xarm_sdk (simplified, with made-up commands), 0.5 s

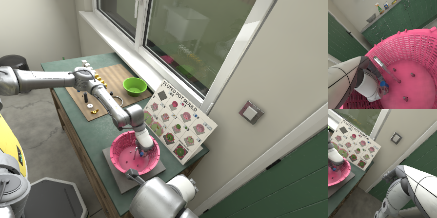R 449 -463 333, 0 0 -100, 100 0 0, 104, tips 9 -10 133, 25 112 135, 6 113 135, -11 113 131. L 576 -184 48, 2 -3 -100, -9 100 -4, 2, tips 17 -38 133, 17 -64 135, 7 -48 68, -11 -47 60. Base. Camera 237 -513 867, 55 46 -70, 77 -60 22
right.set_servo_cartesian([448.9, -463.0, 332.9, -179.9, 0.0, 90.0])
right.set_gripper_position(850)
right.move_thumb(8.8, -10.0, 133.1)
right.move_index(24.9, 112.3, 134.9)
right.move_middle(6.5, 112.7, 135.3)
right.move_ring(-11.4, 113.1, 131.3)
left.set_servo_cartesian([576.0, -184.1, 48.5, -177.9, 0.8, -174.8])
left.set_gripper_position(14)
left.move_thumb(16.6, -38.3, 133.5)
left.move_index(17.4, -64.0, 135.2)
left.move_middle(7.2, -48.4, 67.6)
left.move_ring(-10.9, -46.7, 60.4)
base.move(0.0, 0.0, 0.0)

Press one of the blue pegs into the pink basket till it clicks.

right.set_servo_cartesian([449.4, -462.8, 332.8, -179.8, 0.1, 90.0])
right.move_thumb(8.8, -9.9, 133.1)
right.move_middle(6.5, 112.7, 135.4)
left.set_servo_cartesian([575.6, -183.5, 37.7, -178.2, 0.7, -174.8])
left.set_gripper_position(0)
left.move_thumb(20.5, -72.1, 116.6)
left.move_index(24.2, -28.9, 117.1)
left.move_middle(7.1, -48.4, 67.9)
left.move_ring(-10.9, -46.2, 61.2)
